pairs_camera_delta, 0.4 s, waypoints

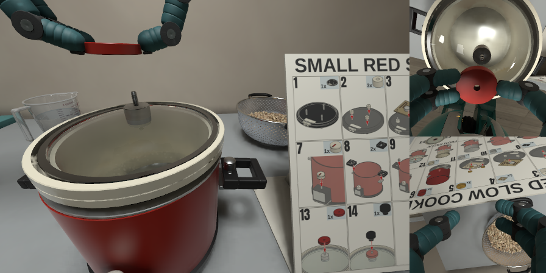R 350 -154 215, 0 87 48, -100 -2 4, 40, tips 0 -29 146, 12 28 147, -12 28 146. L -78 -74 141, -1 88 48, 96 -13 26, 37, tips 0 28 130, 12 -25 131, -12 -26 131. Base. Head -4 29. Camera 271, 0 -88 -48

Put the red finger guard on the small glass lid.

R: position x=-1 y=+0 z=+0 grip=+1 thumb thumb_x=+0 thumb_y=+0 thumb_z=-1 index index_x=+0 index_y=+0 index_z=+0 middle middle_x=+0 middle_y=+0 middle_z=+0 | L: position x=+4 y=+7 z=+3 rotation rx=+0.0 ry=+0.1 rz=-0.1 grip=-15 thumb thumb_x=+0 thumb_y=-2 thumb_z=-1 index index_x=+0 index_y=+2 index_z=+0 middle middle_x=+0 middle_y=+2 middle_z=+0 | base forward=+0 left=+0 turn_left=-0.1 | head pan=+0.7 tilt=+0.0
